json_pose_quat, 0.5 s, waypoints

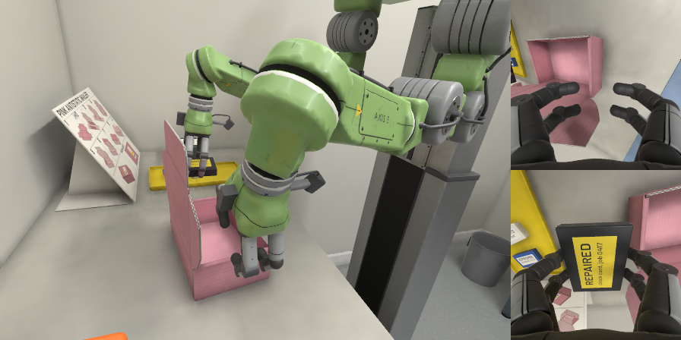R 569 -68 130, 14 0 -99, 0 100 0, 83, tips 19 -49 146, 18 49 146, -18 49 147, -18 -49 147. L 516 300 151, 6 -43 -90, -14 89 -43, 43, tips 19 30 130, 18 -29 130, -18 -29 131, -18 29 131. Base. Camera 598 630 410, -26 -89 -39, -97 25 7
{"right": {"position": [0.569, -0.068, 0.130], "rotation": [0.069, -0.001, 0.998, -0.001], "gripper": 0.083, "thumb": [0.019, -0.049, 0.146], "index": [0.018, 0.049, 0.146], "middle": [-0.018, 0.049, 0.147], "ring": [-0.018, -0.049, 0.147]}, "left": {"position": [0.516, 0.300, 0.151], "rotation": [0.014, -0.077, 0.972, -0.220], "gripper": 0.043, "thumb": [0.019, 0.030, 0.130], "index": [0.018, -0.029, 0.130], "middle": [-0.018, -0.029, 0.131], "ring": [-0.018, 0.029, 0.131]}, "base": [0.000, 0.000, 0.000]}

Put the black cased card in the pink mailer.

{"right": {"position": [0.539, 0.111, 0.101], "rotation": [0.069, -0.094, 0.993, 0.007], "gripper": 0.068, "thumb": [0.019, -0.036, 0.146], "index": [0.018, 0.026, 0.145], "middle": [-0.018, 0.028, 0.146], "ring": [-0.018, -0.028, 0.146]}, "left": {"position": [0.516, 0.300, 0.150], "thumb": [0.019, 0.029, 0.130], "index": [0.018, -0.030, 0.130], "middle": [-0.018, -0.029, 0.130], "ring": [-0.018, 0.029, 0.130]}}
